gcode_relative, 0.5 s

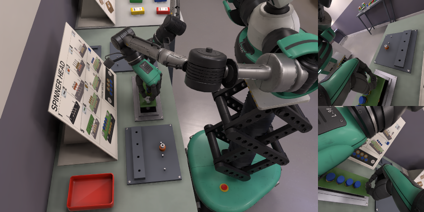R 471 -75 84, 1 0 -100, 97 -26 1, 2, tips 16 36 123, 15 64 126, 6 43 74, -10 40 66, -21 39 60. L 472 79 84, 1 0 -100, 77 -63 1, 5, tips 15 -32 125, 16 -60 123, 6 -43 74, -10 -40 66, -21 -39 60. Base. Camera 522 782 808, -9 -67 -74, -99 11 2

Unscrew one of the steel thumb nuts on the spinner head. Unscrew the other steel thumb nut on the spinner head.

T1 G91 G1 X0.1 Y0.6 Z-0.6 A0.0 B0.4 C28.3 S0.0
T1 M100 (thumb) 0.9 6.7 -1.9
T1 M100 (index) 2.1 -6.9 -2.8
T1 M100 (middle) 0.1 0.0 -2.5
T1 M100 (ring) 0.0 0.0 -3.0
T1 M100 (little) -0.4 0.0 -3.7
T2 G91 G1 X0.2 Y0.5 Z0.1 A-0.2 B-0.4 C29.1 S0.0
T2 M100 (thumb) 1.0 -5.1 -2.0
T2 M100 (index) 0.8 10.7 -2.0
T2 M100 (middle) 0.1 0.1 -5.1
T2 M100 (ring) 0.1 -0.5 -2.8
T2 M100 (little) -0.4 0.0 -3.6
